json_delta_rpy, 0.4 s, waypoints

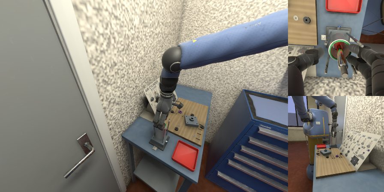R 569 -6 166, -1 1 -100, -94 35 1, 55, tips 0 -39 176, 15 38 178, -15 38 178. Base. Camera 143 14 619, 81 17 -56, 20 -98 0

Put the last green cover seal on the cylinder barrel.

{"arm": {"position": {"x": -0.5, "y": -0.3, "z": 54.8}, "rotation": {"roll": 0.0, "pitch": -0.2, "yaw": 0.0}, "grip": 0.35, "thumb": {"thumb_x": 0.0, "thumb_y": -0.1, "thumb_z": 0.0}, "index": {"index_x": 0.0, "index_y": -1.0, "index_z": 1.0}, "middle": {"middle_x": 0.0, "middle_y": -1.0, "middle_z": 1.0}}}
